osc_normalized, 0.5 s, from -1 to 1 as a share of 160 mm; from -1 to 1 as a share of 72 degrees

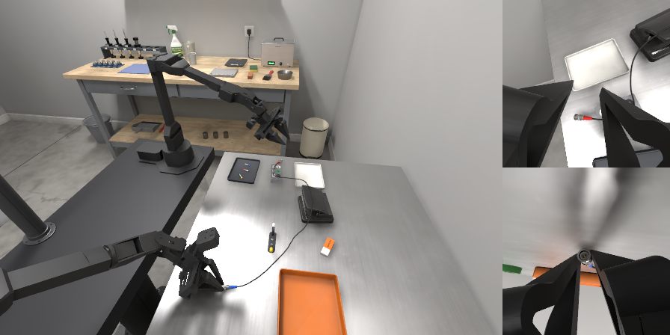R 433 -42 867, 71 -1 -70, -28 92 -29, 13. L 529 474 1002, 67 2 -74, -37 -86 -36, 30. Camera 576 -293 1478, -18 76 -63, 98 22 -1

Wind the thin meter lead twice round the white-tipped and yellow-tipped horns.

[0.000, 0.000, 0.000, 0.000, 0.000, 0.000, 0.92, -0.394, -0.307, -0.084, -0.119, 0.009, 0.029, 0.09]
